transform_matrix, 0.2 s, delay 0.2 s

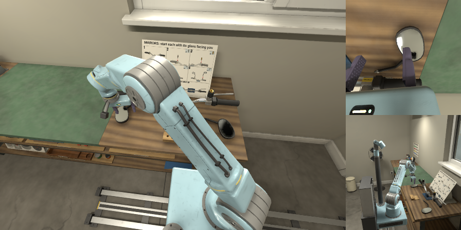R 386 509 107, -4 0 -100, -26 97 1, 72. Base. Camera 12 193 647, 58 7 -81, 12 -99 0
matrix: -0.965 -0.257 -0.042 0.386 -0.258 0.966 0.001 0.509 0.041 0.012 -0.999 0.107; gripper: 0.072
base: 0.000 0.000 0.000

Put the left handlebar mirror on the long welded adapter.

matrix: -0.938 -0.348 -0.001 0.374 -0.348 0.938 0.001 0.551 0.001 0.001 -1.000 0.062
